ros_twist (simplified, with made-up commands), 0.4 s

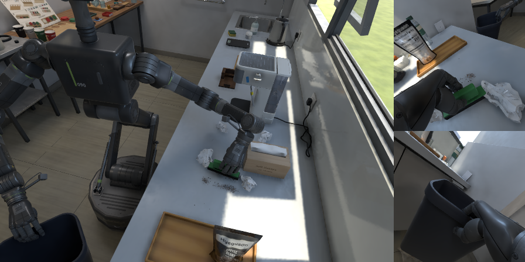R 541 -64 705, 32 34 -88, 60 65 47, 0, tips 15 37 124, 23 53 125, 3 52 125, -12 53 121, -27 61 108. L 207 589 850, -10 -19 -98, -96 29 4, 13, tips 16 -29 125, 22 -57 126, 4 -57 125, -12 -56 121, -28 -55 109. Base. Camera 797 510 1583, -73 -6 -68, -14 99 7

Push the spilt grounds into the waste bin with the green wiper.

right_twist: {linear: {x: 0.000, y: -0.001, z: 0.000}, angular: {x: 0.00, y: 0.00, z: 0.00}}
right_gripper: {position: 0.000}
right_thumb: {thumb_x: 0.000, thumb_y: 0.000, thumb_z: 0.000}
right_index: {index_x: 0.000, index_y: 0.000, index_z: 0.000}
right_middle: {middle_x: 0.000, middle_y: 0.000, middle_z: 0.000}
right_ring: {ring_x: 0.000, ring_y: 0.000, ring_z: 0.000}
right_little: {little_x: 0.000, little_y: 0.000, little_z: 0.000}
left_twist: {linear: {x: 0.058, y: -0.012, z: -0.001}, angular: {x: -0.01, y: 0.01, z: 0.02}}
left_gripper: {position: 0.000}
left_thumb: {thumb_x: 0.003, thumb_y: 0.000, thumb_z: -0.001}
left_index: {index_x: 0.000, index_y: -0.008, index_z: 0.004}
left_middle: {middle_x: -0.001, middle_y: 0.010, middle_z: -0.006}
left_ring: {ring_x: 0.000, ring_y: 0.000, ring_z: 0.000}
left_little: {little_x: 0.002, little_y: -0.003, little_z: 0.000}
cmd_vel: {linear: {x: 0.000, y: 0.000}, angular: {z: 0.000}}
